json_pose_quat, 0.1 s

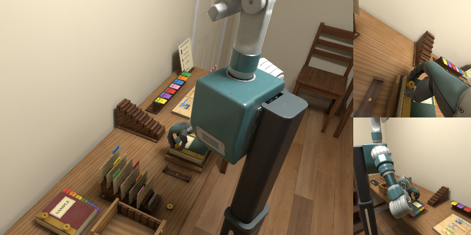R 306 -72 79, 0 0 -100, 100 9 0, 25, tips 14 26 124, 23 65 125, 6 68 125, -10 43 58, -22 41 52. Base. Camera -325 664 955, 53 -60 -60, -70 -71 9
{"arm": {"position": [0.306, -0.072, 0.079], "rotation": [0.000, -0.676, -0.737, 0.000], "gripper": 0.025, "thumb": [0.014, 0.026, 0.124], "index": [0.023, 0.065, 0.125], "middle": [0.006, 0.068, 0.125], "ring": [-0.010, 0.043, 0.058], "little": [-0.022, 0.041, 0.052]}, "base": [0.000, 0.000, 0.000]}

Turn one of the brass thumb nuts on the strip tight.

{"arm": {"position": [0.305, -0.073, 0.081], "rotation": [0.001, -0.487, -0.874, 0.000], "gripper": 0.028, "index": [0.023, 0.068, 0.125], "ring": [-0.010, 0.041, 0.063], "little": [-0.021, 0.040, 0.056]}}
